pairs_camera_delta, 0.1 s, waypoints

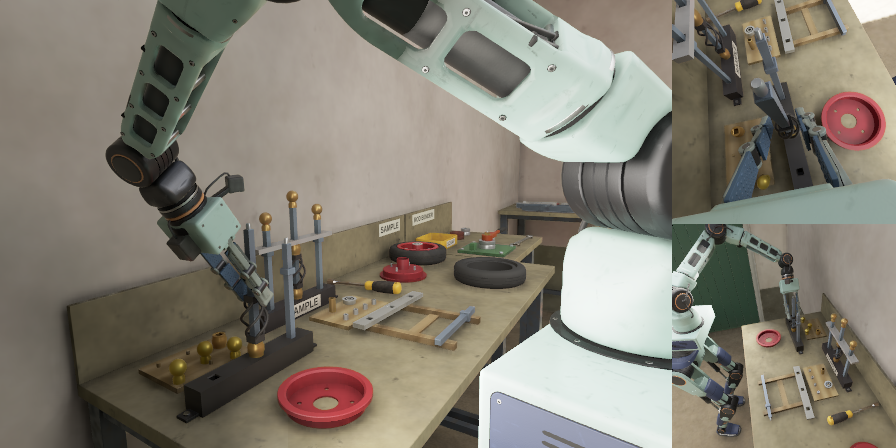R -142 111 722, 38 72 58, 81 4 -58, 40. Base. Camera 369, -3 -99 -15

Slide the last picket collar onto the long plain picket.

position x=-11 y=-22 z=-17 rotation rx=+0.1 ry=-0.4 rz=+0.5 | base forward=+0 left=+0 turn_left=+0.0
